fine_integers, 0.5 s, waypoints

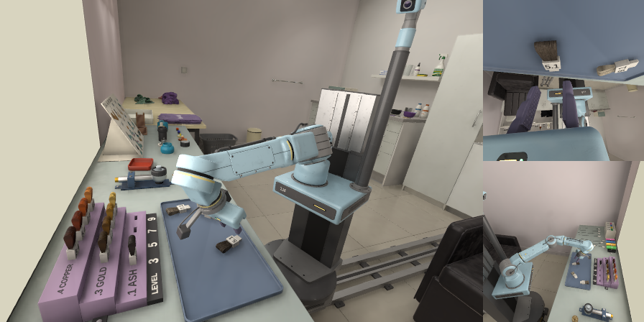R 640 91 847, -51 -3 -86, 17 -98 -6, 37. Base. Camera 983 475 1215, -66 -66 -35, -73 68 9
63957,9117,84746,-30041,-2769,8292,3721,0,0,0

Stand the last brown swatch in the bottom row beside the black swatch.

62839,9181,83743,-30095,-579,9216,3721,-4,1,-1
